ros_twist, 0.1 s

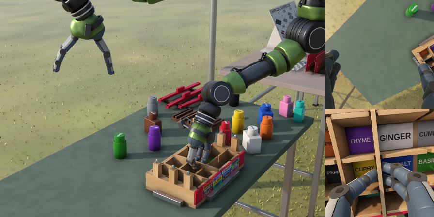R 426 -2 837, 8 -15 -99, -45 -89 9, 0, tips 0 -9 145, 12 8 147, -12 8 146. L 737 89 1164, 17 -2 -99, -92 -36 -15, 126, tips 0 75 145, 12 -74 147, -12 -74 147. Base. Camera 310 1200 1529, 17 -91 -39, -98 -18 -1

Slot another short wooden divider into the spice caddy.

right_twist: {linear: {x: -0.003, y: -0.008, z: -0.013}, angular: {x: 0.00, y: 0.00, z: 0.00}}
right_gripper: {position: 0.000}
right_thumb: {thumb_x: 0.000, thumb_y: 0.000, thumb_z: 0.000}
right_index: {index_x: 0.000, index_y: 0.000, index_z: 0.000}
right_middle: {middle_x: 0.000, middle_y: 0.000, middle_z: 0.000}
left_twist: {linear: {x: 0.000, y: 0.000, z: 0.000}, angular: {x: 0.00, y: 0.00, z: 0.00}}
left_gripper: {position: 0.126}
left_thumb: {thumb_x: 0.000, thumb_y: 0.000, thumb_z: 0.000}
left_index: {index_x: 0.000, index_y: 0.000, index_z: 0.000}
left_middle: {middle_x: 0.000, middle_y: 0.000, middle_z: 0.000}
cmd_vel: {linear: {x: 0.000, y: 0.000}, angular: {z: 0.00}}
